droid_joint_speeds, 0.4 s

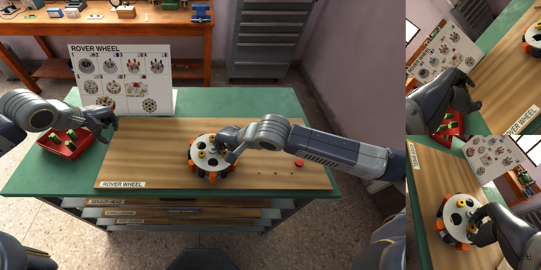R joints 48 72 -100 109 52 -54 30, 451 -74 96, -1 0 -100, 76 65 -1, 18, tips 14 30 124, 24 63 125, 6 63 125, -10 41 57, -22 41 52. L joints 79 83 -90 109 72 -57 18, 474 295 174, 0 0 -100, -96 26 0, 23, tips 15 -20 125, 15 -73 126, 7 -44 74, -10 -40 66, -21 -39 60. Torso joints 605. Base. Head 0 52. Camera 109 1 639, 61 0 -79, 0 -100 0

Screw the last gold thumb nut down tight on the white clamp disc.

[-0.66, -0.47, 0.28, 0.03, -1.10, -1.62, 2.09, 0.97, 0.000, 0.000, 0.000, 0.000, 0.000, 0.000, 0.000, 0.000, 0.000, 0.000, 0.000, 0.000, -0.001, 0.004, -0.004, 0.00, 0.00, 0.00, -0.01, 0.01, 0.00, 0.00, 0.76, 0.000, 0.000, 0.000, 0.000, 0.000, 0.000, 0.000, 0.000, 0.000, 0.000, 0.000, 0.000, 0.000, 0.000, 0.000, -0.002, 0.000, 0.000, 0.000, 0.00, 0.00]
